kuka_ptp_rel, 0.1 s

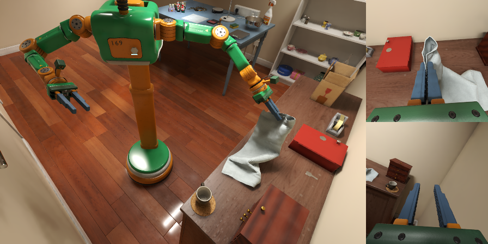R joints 35 67 -50 117 -20 2 -113, 463 -91 1146, 71 71 -5, 67 -65 35, 30. L joints 88 88 -121 59 51 -12 -115, 368 656 1019, 57 60 -56, 73 -69 0, 3. Torso joints 892. Camera 908 200 1554, -69 6 -72, 4 100 5

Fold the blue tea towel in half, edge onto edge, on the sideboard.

L: PTP_REL {A1 -4.31, A2 -0.79, A3 1.89, A4 -1.54, A5 -7.05, A6 1.52, A7 8.78}
L: GRIP(0.0)
